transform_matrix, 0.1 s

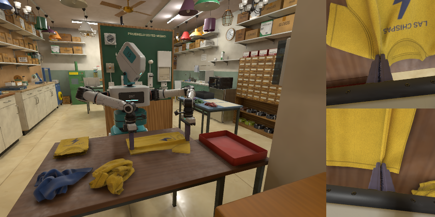R 497 -80 825, 0 0 -100, 100 -4 0, 4. L 513 310 826, 1 1 -100, -100 4 -1, 3. Base. Camera 1429 -247 1306, -90 36 -24, 37 93 0
right matrix: 0.036 0.999 0.001 0.497 0.999 -0.036 0.004 -0.080 0.004 0.001 -1.000 0.825; gripper: 0.004
left matrix: -0.043 -0.999 0.006 0.513 -0.999 0.043 0.008 0.310 -0.008 -0.005 -1.000 0.826; gripper: 0.003
base: 0.000 0.000 0.000

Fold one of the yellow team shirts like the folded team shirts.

right matrix: 0.035 0.999 0.000 0.493 0.999 -0.035 0.002 -0.081 0.002 0.000 -1.000 0.847; gripper: 0.000
left matrix: -0.042 -0.999 0.007 0.509 -0.999 0.042 0.008 0.311 -0.009 -0.006 -1.000 0.848; gripper: 0.000
